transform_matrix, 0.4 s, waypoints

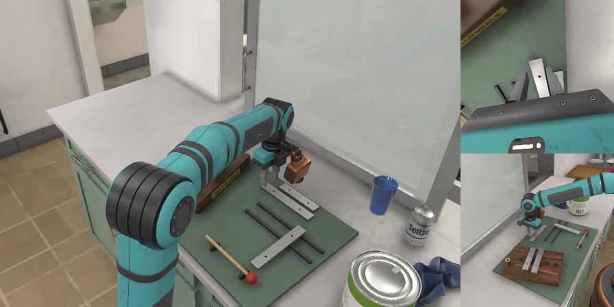R 707 199 58, 0 1 -100, 100 -8 0, 36. Camera -77 -397 865, 58 56 -59, 70 -71 1
matrix: 0.079 0.997 0.002 0.707 0.997 -0.079 0.011 0.199 0.011 0.001 -1.000 0.058; gripper: 0.036

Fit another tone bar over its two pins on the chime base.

matrix: 0.079 0.997 0.012 0.706 0.997 -0.079 0.008 0.199 0.009 0.011 -1.000 0.032
